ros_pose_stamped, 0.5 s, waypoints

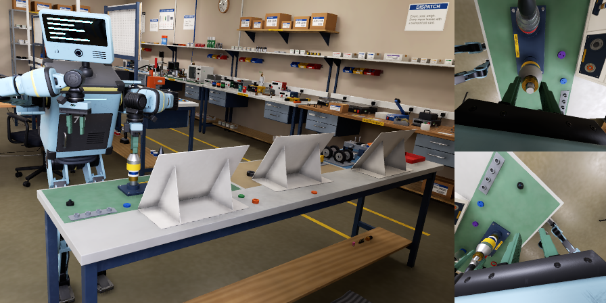R 502 -157 1090, 1 0 -100, -59 -80 -1, 36. L 561 67 1011, 0 0 -100, 97 -25 0, 39. Base. Camera 2032 -563 1438, -77 59 -25, 59 80 9
right_pose: {position: {x: 0.5023, y: -0.1574, z: 1.0899}, orientation: {x: -0.950, y: 0.313, z: -0.002, w: 0.003}}
right_gripper: {position: 0.0364}
left_pose: {position: {x: 0.5611, y: 0.0669, z: 1.0112}, orientation: {x: 0.789, y: 0.614, z: -0.001, w: 0.001}}
left_gripper: {position: 0.0389}
base: {forward: 0.0000, left: 0.0000, turn_left: 0.000}

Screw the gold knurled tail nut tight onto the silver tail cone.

right_gripper: {position: 0.0361}
left_pose: {position: {x: 0.5612, y: 0.0670, z: 1.0114}, orientation: {x: 0.777, y: 0.629, z: -0.001, w: 0.001}}
left_gripper: {position: 0.0016}
base: {forward: 0.0001, left: 0.0001, turn_left: 0.000}
